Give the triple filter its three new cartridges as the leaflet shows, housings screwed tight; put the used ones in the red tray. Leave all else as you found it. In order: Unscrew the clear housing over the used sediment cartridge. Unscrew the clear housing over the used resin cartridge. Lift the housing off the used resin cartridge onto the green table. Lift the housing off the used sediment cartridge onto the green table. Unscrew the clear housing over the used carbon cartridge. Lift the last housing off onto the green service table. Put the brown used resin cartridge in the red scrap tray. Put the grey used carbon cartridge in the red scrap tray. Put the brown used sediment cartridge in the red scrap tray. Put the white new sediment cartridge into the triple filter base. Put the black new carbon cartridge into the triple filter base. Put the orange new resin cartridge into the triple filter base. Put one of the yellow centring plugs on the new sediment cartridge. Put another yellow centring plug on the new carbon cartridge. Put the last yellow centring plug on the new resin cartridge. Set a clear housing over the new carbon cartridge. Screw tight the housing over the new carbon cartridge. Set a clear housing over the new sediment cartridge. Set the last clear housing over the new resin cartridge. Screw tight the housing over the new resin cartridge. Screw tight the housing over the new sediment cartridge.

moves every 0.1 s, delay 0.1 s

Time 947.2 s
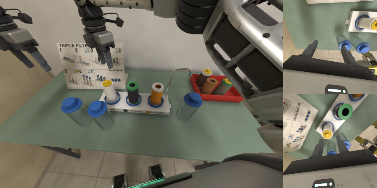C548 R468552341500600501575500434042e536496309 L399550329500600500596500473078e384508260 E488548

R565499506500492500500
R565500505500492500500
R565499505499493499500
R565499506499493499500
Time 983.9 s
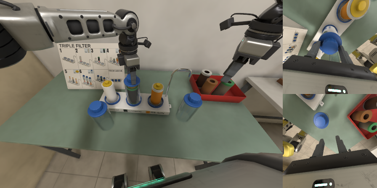C548 R573550315500600500564500577038e622519268 L487569337500600500554500416061e432509291 E488548

L500500500500442500500
L500500500500442500500
L500500500500442500500
L500500500500442500500e504489497
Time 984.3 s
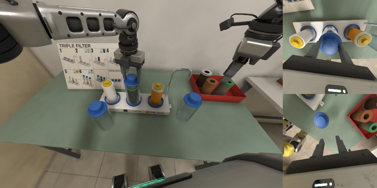C548 R573550315500600500564500577038e622519268 L487569337500600500599500489061e433506290 E488548

L500500500500442500500
L500499500500442500500
L500500500500442500500
L500500499500443500500
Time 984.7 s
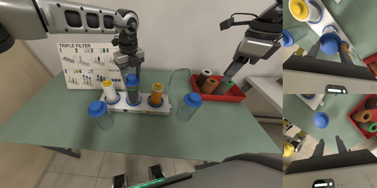C548 R573550315500600500564500577038e622519268 L487569337500600500572500570061e435502289 E488548

L500500500500447500500
L500500500500454500500
L500500500500468500500
L500500500500483500500
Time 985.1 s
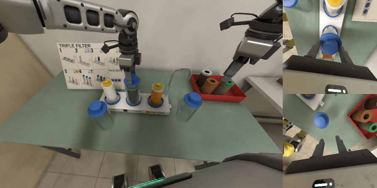C548 R573550315500600500564500577038e622519268 L487569337500600500506500600061e436499288 E488548

L500500500500493500500
hold
hold
L500500500500505500460
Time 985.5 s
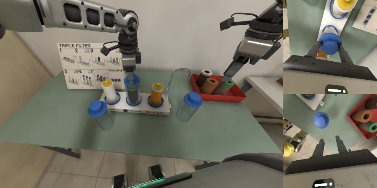C548 R573550315500600500564500577038e622519268 L487569337500600500495500600061e436498288 E488548

L500500500500512500460
L500500500499526500460
L500500499499540500490
L500500499499550500490
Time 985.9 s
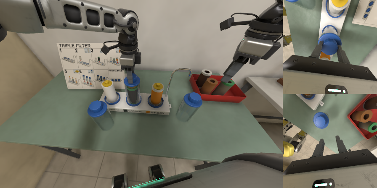C548 R573550315500600500564500577038e622519268 L487569338500600500524499597046e435500289 E488548

L500500499499556500490
L500500499499558500500
L500500499500558501500
L500500499500558501500
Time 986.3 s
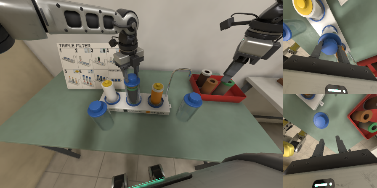C548 R573550315500600500564500577038e622519268 L487569338500600500589499546046e433504290 E488548

L500500499499558501500
L499500499499558501500
L499500499500558501500e499504501
L499500499500558501500
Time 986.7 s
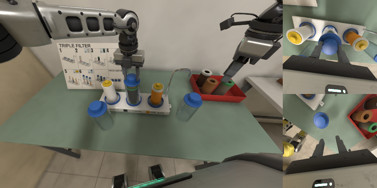C548 R573550315500600500564500577038e622519268 L487569338501600500592500461046e432508290 E488548

L499500499500558501500
L499500499500558501500
L499500499500558501500
L498500499500558500500
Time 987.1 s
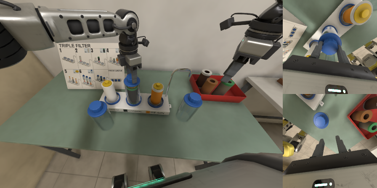C548 R573550315500600500564500577038e622519268 L487569337500600500528500404046e432511291 E488548

L498500499501558500500
L498500499501558500500
L499500500501558500500
L499500500501558500500e499501500
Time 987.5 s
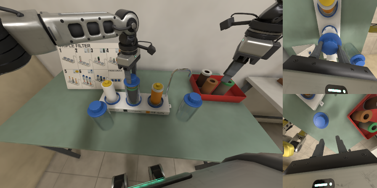C548 R573550315500600500564500577038e622519268 L487569337500600499444500417046e431513291 E488548

L499500500501557500500
L499500500501553500500
L499500500500547500500
L499500500500532500500
